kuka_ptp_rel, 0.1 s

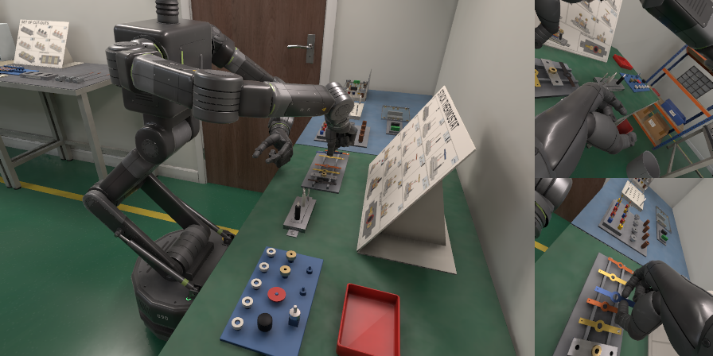R joints 92 27 -98 75 116 -51 -43, 549 -36 53, -2 2 -100, 17 98 1, 0, tips 17 35 106, 19 55 107, 6 44 68, -10 41 61, -21 40 55. L joints 53 27 -80 105 75 -10 60, 368 -152 69, -42 -88 -21, -90 43 0, 19, tips 15 -23 125, 15 -71 125, 6 -44 74, -10 -40 66, -21 -39 60. Torso joints 252. Base. Camera 628 -962 491, -25 83 -50, 95 30 1

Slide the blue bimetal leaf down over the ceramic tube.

R: PTP_REL {A1 1.94, A2 3.19, A3 -1.69, A4 3.40, A5 -1.62, A6 2.04, A7 6.63}
R: GRIP(0.5)
L: PTP_REL {A1 -0.14, A2 0.00, A3 0.46, A4 0.22, A5 -0.51, A6 -0.43, A7 0.43}
L: GRIP(19.8)
SET_torso({t1 -1.4})
